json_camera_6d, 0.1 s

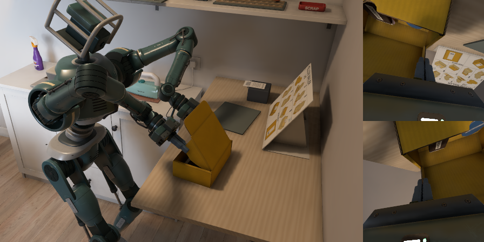R 17 98 1182, 76 64 -11, 50 -47 73, 2. L 104 11 1341, 79 61 -5, 38 -43 82, 2. Base. Camera 1726, 3 -86 -51
{"right": {"position": [0.017, 0.098, 1.182], "rotation": [-0.417, 0.612, 0.672, 0.496, -0.466, 0.733], "gripper": 0.002}, "left": {"position": [0.104, 0.011, 1.341], "rotation": [-0.480, 0.671, 0.565, 0.376, -0.425, 0.823], "gripper": 0.002}, "base": [0.000, 0.000, 0.000]}

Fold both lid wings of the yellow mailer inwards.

{"right": {"position": [0.017, 0.100, 1.181], "rotation": [-0.424, 0.608, 0.671, 0.499, -0.461, 0.734], "gripper": 0.000}, "left": {"position": [0.101, 0.009, 1.341], "rotation": [-0.487, 0.661, 0.571, 0.384, -0.425, 0.820], "gripper": 0.016}, "base": [0.000, 0.000, 0.000]}
